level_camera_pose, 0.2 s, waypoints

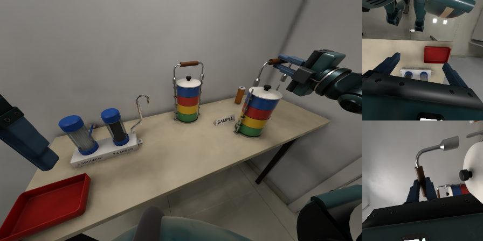R 327 90 430, -35 -14 93, -4 99 13, 17. L -236 137 82, 0 100 0, -98 0 -20, 110. Base. Camera 400, 0 61 79, 100 0 0
R582522357465486593496599513017 L441534270500600500402500480110 B500500500

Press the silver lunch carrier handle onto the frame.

R582525359466486593496599513000
